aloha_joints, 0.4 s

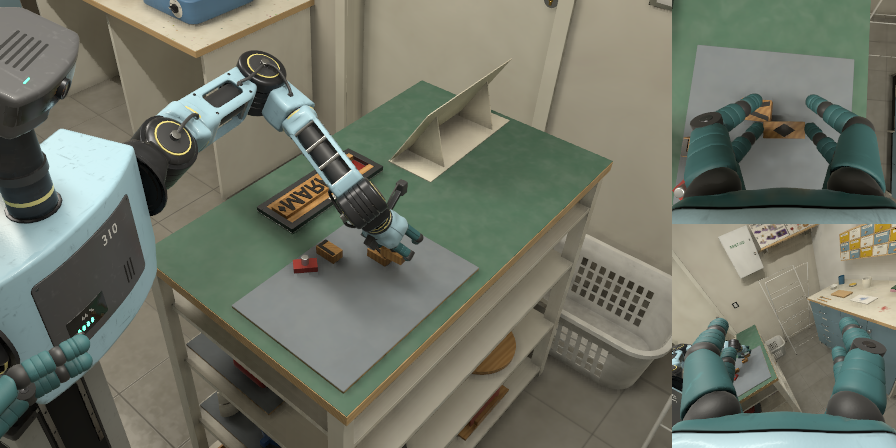R joints 27 53 42 128 -70 82 -70, 368 -275 550, 66 75 -10, 68 -65 -34, 112, tips 19 -66 131, 19 66 131, -19 66 131, -19 -66 131. L joints 50 89 -74 118 -137 82 24, 392 506 90, 16 55 -82, 96 -28 0, 44, tips 18 30 131, 19 -30 131, -19 -31 132, -19 32 131. Torso joints 781. Base. Camera 659 -486 1032, -28 70 -66, 93 37 0
[0.874, 1.551, -1.294, 2.064, -2.383, 1.426, 0.424, 0.39, 0.018, 0.030, 0.131, 0.019, -0.030, 0.131, -0.019, -0.031, 0.132, -0.019, 0.032, 0.131, 0.476, 0.920, 0.729, 2.233, -1.214, 1.434, -1.230, 1.00, 0.019, -0.066, 0.131, 0.019, 0.066, 0.131, -0.019, 0.066, 0.131, -0.019, -0.066, 0.131, 0.781, 0.000, 0.000, 0.000]

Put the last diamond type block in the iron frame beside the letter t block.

[0.877, 1.891, -1.445, 2.004, -2.328, 1.052, 0.203, 0.40, 0.018, 0.030, 0.131, 0.019, -0.030, 0.131, -0.019, -0.028, 0.131, -0.019, 0.027, 0.130, 0.475, 0.919, 0.729, 2.233, -1.215, 1.435, -1.230, 1.00, 0.019, -0.066, 0.131, 0.019, 0.066, 0.131, -0.019, 0.066, 0.131, -0.019, -0.066, 0.131, 0.782, 0.000, 0.000, 0.000]
